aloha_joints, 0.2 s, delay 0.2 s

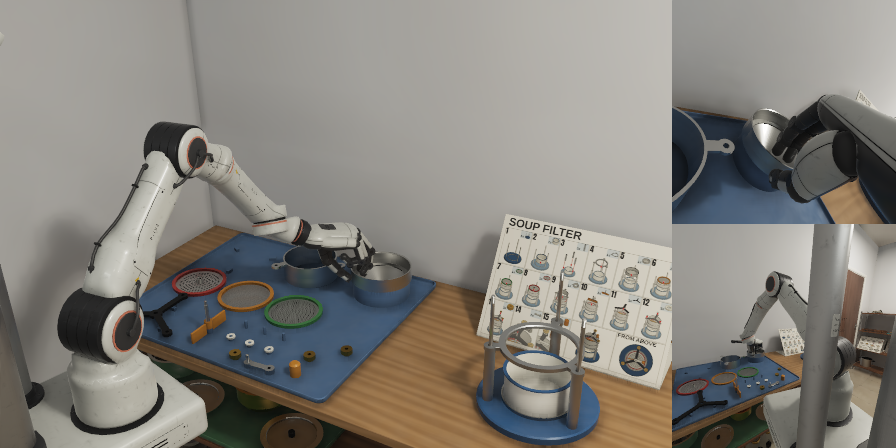R joints -19 42 96 -109 44 117, 799 104 87, 31 -16 -94, 84 -42 35, 19, tips 21 46 177, 33 87 178, 9 87 178, -14 57 94, -30 56 85. Torso joints 519. Base. Camera -419 -1119 1036, 62 66 -42, 71 -70 -4
[-0.326, 0.729, 1.683, -1.901, 0.760, 2.038, 0.14, 0.021, 0.046, 0.177, 0.033, 0.087, 0.178, 0.009, 0.087, 0.178, -0.014, 0.057, 0.094, -0.030, 0.056, 0.085, 0.519, 0.000, 0.000, 0.000]

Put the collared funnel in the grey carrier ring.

[-0.326, 0.744, 1.680, -1.919, 0.763, 2.059, 0.14, 0.021, 0.046, 0.177, 0.033, 0.087, 0.178, 0.009, 0.087, 0.178, -0.014, 0.057, 0.094, -0.030, 0.056, 0.085, 0.519, 0.000, 0.000, 0.000]
